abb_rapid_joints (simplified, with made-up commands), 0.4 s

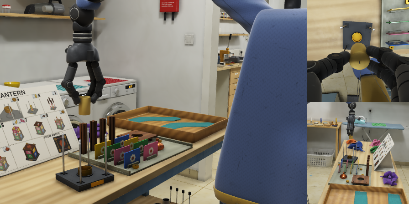R joints 130 7 -112 104 -65 34 -74, 656 131 284, 1 -1 -100, -16 -99 1, 28, tips 0 -25 176, 15 24 178, -15 27 178. Torso joints 626. Camera -242 975 506, 58 -79 -19, -80 -59 2
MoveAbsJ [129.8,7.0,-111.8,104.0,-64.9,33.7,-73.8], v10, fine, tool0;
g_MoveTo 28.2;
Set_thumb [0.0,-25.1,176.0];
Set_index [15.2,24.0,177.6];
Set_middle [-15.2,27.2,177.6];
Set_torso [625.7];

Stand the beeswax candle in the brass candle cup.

MoveAbsJ [126.0,6.3,-112.9,105.8,-62.3,29.4,-71.3], v150, fine, tool0;
g_MoveTo 13.7;
Set_thumb [0.0,-16.3,173.1];
Set_index [15.2,17.2,175.8];
Set_middle [-15.2,20.6,175.9];
Set_torso [626.5];
